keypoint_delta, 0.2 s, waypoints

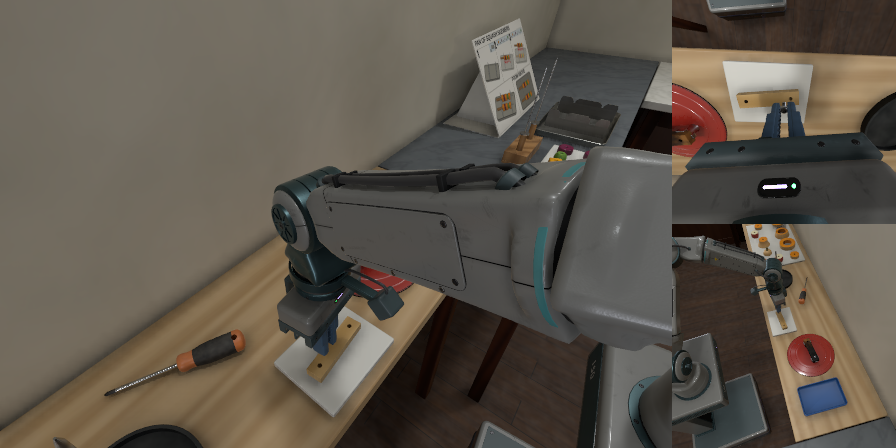R -25 429 276, -1 100 -1, -54 -1 -84, 9. Base. Camera 507, -1 63 78, 100 2 0

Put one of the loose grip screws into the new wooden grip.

R499502499494500492505500508 B500500500
